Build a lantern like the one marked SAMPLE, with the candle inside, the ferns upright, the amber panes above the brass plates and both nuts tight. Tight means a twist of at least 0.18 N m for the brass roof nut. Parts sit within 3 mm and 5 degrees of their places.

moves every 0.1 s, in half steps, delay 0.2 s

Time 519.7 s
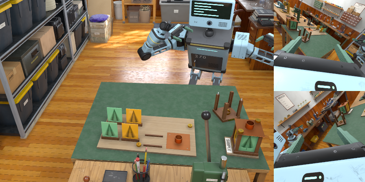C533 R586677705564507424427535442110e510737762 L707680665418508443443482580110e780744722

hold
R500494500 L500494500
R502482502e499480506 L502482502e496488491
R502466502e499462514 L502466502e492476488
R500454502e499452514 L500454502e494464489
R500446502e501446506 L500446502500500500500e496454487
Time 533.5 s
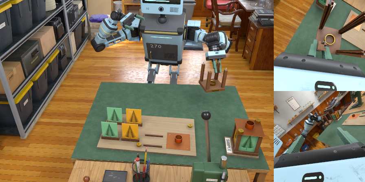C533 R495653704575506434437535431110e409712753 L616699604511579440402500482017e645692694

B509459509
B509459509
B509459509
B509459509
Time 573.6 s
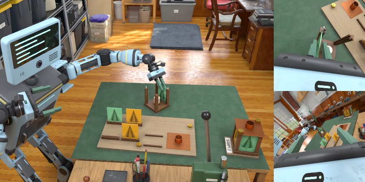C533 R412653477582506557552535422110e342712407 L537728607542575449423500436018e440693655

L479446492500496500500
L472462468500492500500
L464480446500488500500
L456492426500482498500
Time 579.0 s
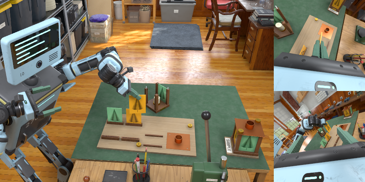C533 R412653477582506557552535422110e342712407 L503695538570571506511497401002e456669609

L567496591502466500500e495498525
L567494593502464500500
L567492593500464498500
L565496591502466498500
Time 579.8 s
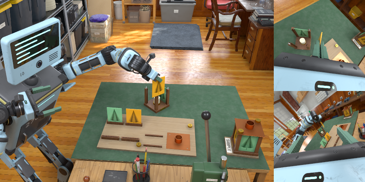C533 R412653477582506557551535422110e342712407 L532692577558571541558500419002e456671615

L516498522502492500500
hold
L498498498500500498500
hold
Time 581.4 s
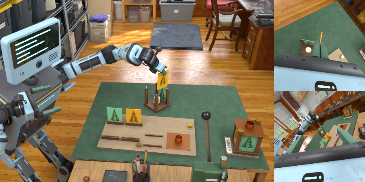C533 R412653477582506557552535422110e342712407 L537696595551574543563501423002e455674623

L498512500500500502500
hold
L500500498
hold
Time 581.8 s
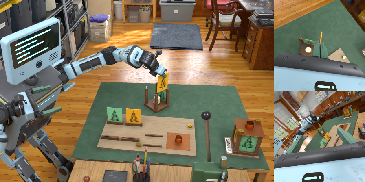C533 R412653477582506557552535422110e342712407 L537699595551575542563501423002e455675623

hold
L500504500
L500508500
L502512500e497498504
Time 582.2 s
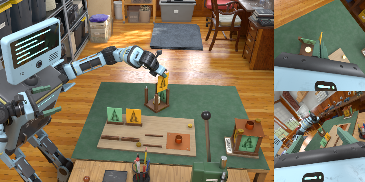C533 R412653477582506557552535422110e342712407 L537699595551575542563501423002e455675623

L504510501
L505506503
L502506500500500498500
L498508500503500495500
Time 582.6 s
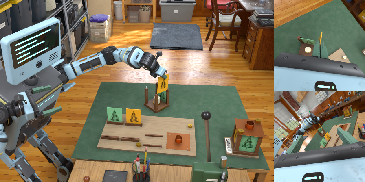C533 R412653477582506557552535422110e342712407 L538701595551575542563501423002e455675623

L496508497503500495500
L496508497503500495500
L496508497503500495500
hold
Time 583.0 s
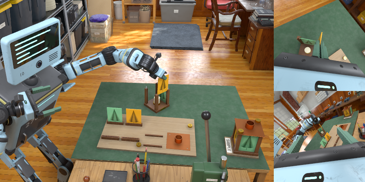C533 R412653477582506557552535422110e342712407 L537703595553572544564500423002e455676625

hold
hold
L498520498502500498500
L496540497
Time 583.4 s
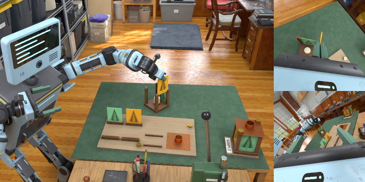C533 R412653477582506557552535422110e342712407 L537703595554571545564500423002e455677625

L498552498
L500554500
L500556500
L500556500
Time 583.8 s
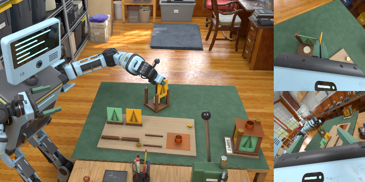C533 R412653477582506557552535422110e342712407 L537713594555570546564500423002e456681626

L500554500
L500550500
L500542498
L500530498
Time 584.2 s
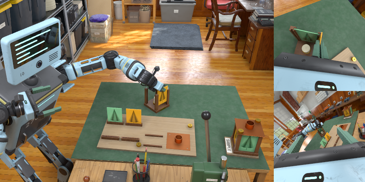C533 R412653477582506557552535422110e342712407 L537725594555570546564500423002e456686627

L500514498
hold
hold
L500500500
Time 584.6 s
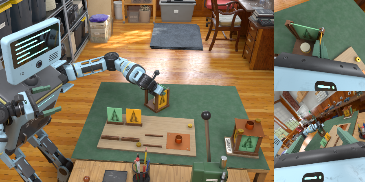C533 R412653477582506557552535422110e342712407 L537729594555570546564500423002e456688627

L500500500500500500516
hold
hold
hold
hold
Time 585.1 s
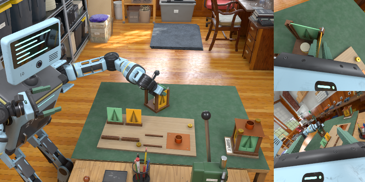C533 R412653477582506557552535422110e342712407 L537729594555570546564500423018e456688627

hold
hold
L496474497e500484500
Re502504500 L491448492500502500512e498472500
L480436486500504500500
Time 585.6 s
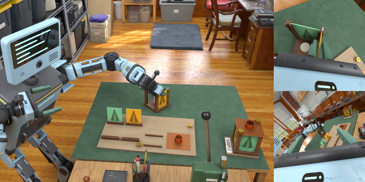C533 R412653477582506557552535422110e342712407 L537729594555570546564501423018e456687627

L469440482500506502500
L454452474499512504500
L435476467499518506500
L420490460498524508500
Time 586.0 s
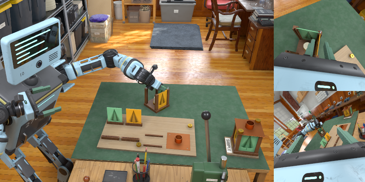C533 R412653477582506557552535422110e342712407 L531715591556571543561500420030e455681629

L409498453498528510500
L406504452498530512500e486496528
L404504452496530511500e487492522
L404504452496530511500e491494515
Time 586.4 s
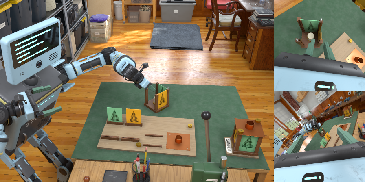C533 R412653477582506557552535422110e342712407 L513714581559575531544503410030e452680636

L402504452498530512500e494494509
L404504452498530512500e498494502
L402504450498530512500e500492500
L402504450496530511500e502490492
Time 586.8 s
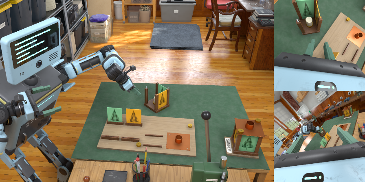C533 R412653477582506557552535422110e342712407 L492714571558580516522503403030e450679638

L402504452496530511500e503488486
L409502455498528510500
L420502460498524510500
L437506467498520508500
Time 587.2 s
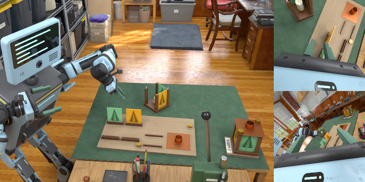C533 R412653477582506557552535422110e342712407 L471714561554584501500502400030e451676635

L454510476499514506500
L474520487497508504500
L491528494
L498522500
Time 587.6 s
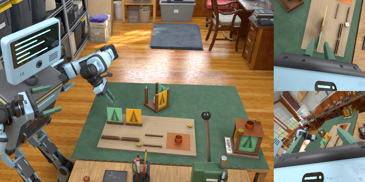C533 R412653477582506557552535422110e342712407 L459716555550586494487500401030e452676632

hold
hold
hold
L510518502498500502500
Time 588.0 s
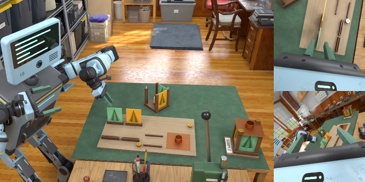C533 R412653477582506557552535422110e342712407 L458719554550586493486499401030e453677632

L518536504493500503500
L522546500e498526518
L521546498e501520506
L517538495e503516505
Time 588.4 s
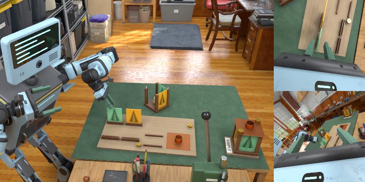C533 R412653477582506557552535422110e342712407 L461726555549587490486496401030e452682635

L511528496
L506512499
hold
L500500500
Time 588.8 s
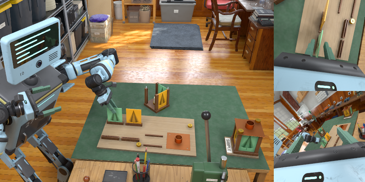C533 R412653477582506557552535422110e342712407 L464732554549587490486496401030e453684635

L498500500500500500470
hold
hold
hold
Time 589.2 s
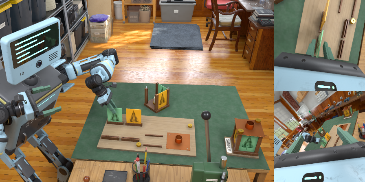C533 R412653477582506557552535422110e342712407 L464732554549587490486496401012e453684635

hold
hold
L500474500
L500444500
L500418500
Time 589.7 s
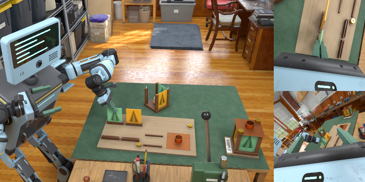C533 R412653477582506557552535422110e342712407 L464732554549587490486496401002e453684635

L502402502e489454502
L503394505500502500500e485450503
L508396510500504500500
L524406521500512498500
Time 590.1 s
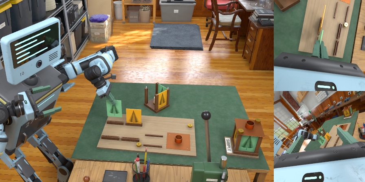C533 R412653477582506557552535422110e342712407 L464713554549587490486496401002e450675635

L540424537500520498500
L555448550500526498500
L565468560500532498500
L571486563502536498500
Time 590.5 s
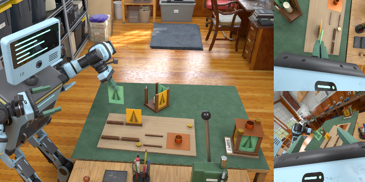C533 R412653476582506557552535422110e342712407 L470694560548586484475496403002e446674643

L573496564502536498500e469530551
L573500564502536498500e471526545
L571500565501536496500
L569500563503536496500
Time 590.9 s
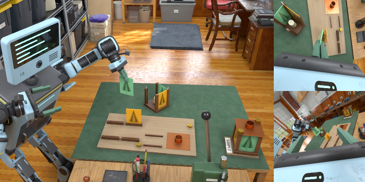C533 R412653477582506557552535422110e342712407 L486691574542586473450497413002e440680654

L565500560502534498500
L555500550502528498500
L541502539500522498500
L525506526500516498500
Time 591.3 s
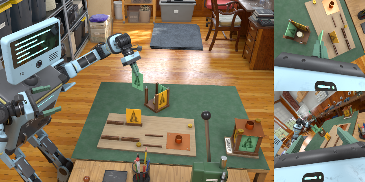C533 R412653477582506557552535422110e342712407 L501691587535586463430499429002e438684657

L515512515500508498500
L507508505
hold
hold
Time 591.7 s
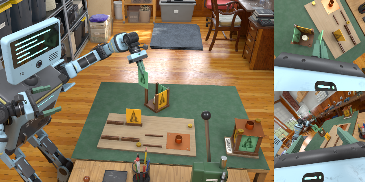C533 R412653477582506557552535422110e342712407 L506693593532586460423500436002e438685657

hold
hold
L516502499
L533502500496502497500
L542502502495500495500
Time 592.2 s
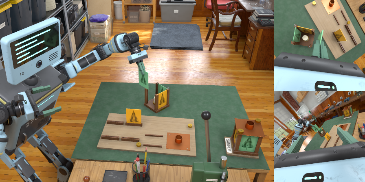C533 R412653477582506557552535422110e342712407 L506693592533586460423500436002e438685656

L542502504
L536500501496500497500
L526502501496500497500
L512514502496500497500
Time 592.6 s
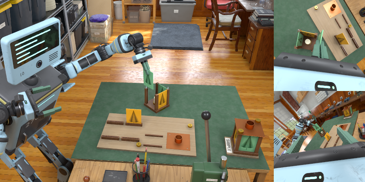C533 R412653477582506557552535422110e342712407 L515694593534584458423500437002e441684653

L504524501
L500526502
L500522500
L498514500
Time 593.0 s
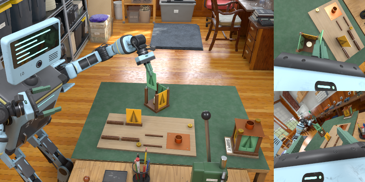C533 R412653477582506557552535422110e342712407 L518697593535583456423500437002e440686654

hold
hold
hold
L502502500
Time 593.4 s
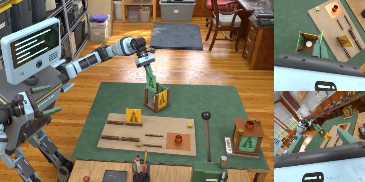C533 R412653477582506557552535422110e342712407 L517699593535583456423499437002e440687655

L502506500
L500510500
L500510502500500498500
L497508504
L497506504
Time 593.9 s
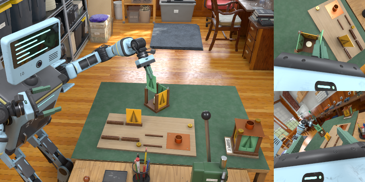C533 R412653477582506557552535422110e342712407 L518701593536582456423500437002e439688656

L500508500502498502500e498490500
L503510496505500505500e505492493
L505508497505500505500e511496488
L503510496505500503500
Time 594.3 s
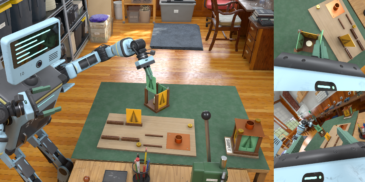C533 R412653477582506557552535422110e342712407 L517703593535584458423500436002e439687655

hold
hold
L502502500
L502520498502500502500
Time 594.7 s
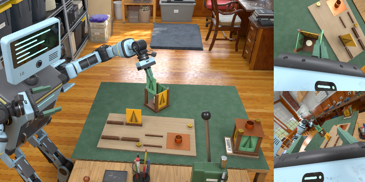C533 R412653477582506557552535422110e342712407 L518704593534585460423500436002e440687654

L503540496504500503500
L503552496
L502554498
L500556500
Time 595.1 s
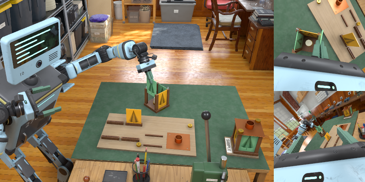C533 R412653477582506557552535422110e342712407 L518711592532586461423500436002e440689655

L500556500
L502554500
L502550500
L500542500
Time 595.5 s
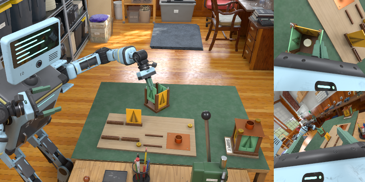C533 R412653477582506557552535422110e342712407 L518724592532586461423500436002e439692657

L500530500
L500516500
hold
hold
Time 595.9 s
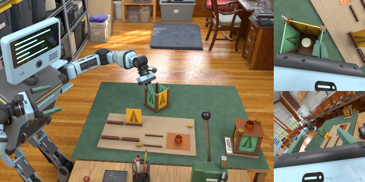C533 R412653477582506557552535422110e342712407 L518730592532586461423500436002e438694657

hold
L500500500500500500516
hold
hold
hold
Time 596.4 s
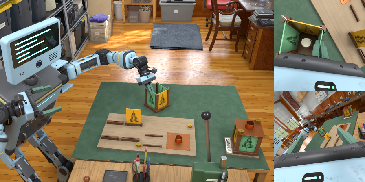C533 R412653477582506557552535422110e342712407 L518730592532586461423500436017e438694657

hold
hold
L497476504
L495450507500500500512
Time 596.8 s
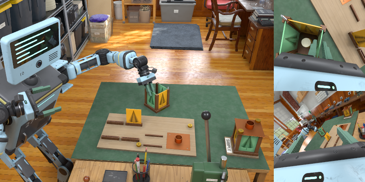C533 R412653477582506557552535422110e342712407 L518730592532586461423500436018e438694657

L491438502498498500500
L485442495498494498500
L478460479499488496500
Re502500500 L471478463497482495500e493488507
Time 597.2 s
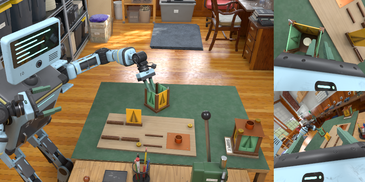C533 R412653477582506557552535422110e342712407 L517720593533586460424500435030e438692658

L464490448495474493500
L456494436496470491500
L451498431494468491500
L451500431494466491500
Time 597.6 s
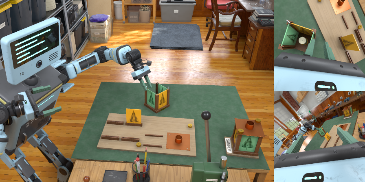C533 R412653477582506557552535422110e342712407 L510716584543583465435502424030e437690658

L451500431494466491500
L451498431494466491500
L451498431494468491500e539480449
L452498433494468491500
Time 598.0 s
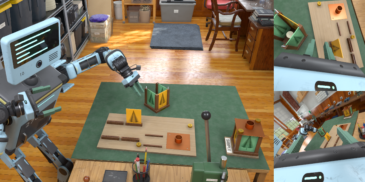C533 R412653477582506557552535422110e342712407 L499715569557578474456503410030e443689652

L457498440494470491500
L463500450495476493500
L471502462497480495500
L479508473496486497500
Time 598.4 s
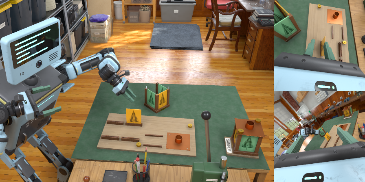C533 R412653477582506557552535422110e342712407 L489715555567572485478501403030e452685638

L489522485498492498500
L497530495
L500522500
hold
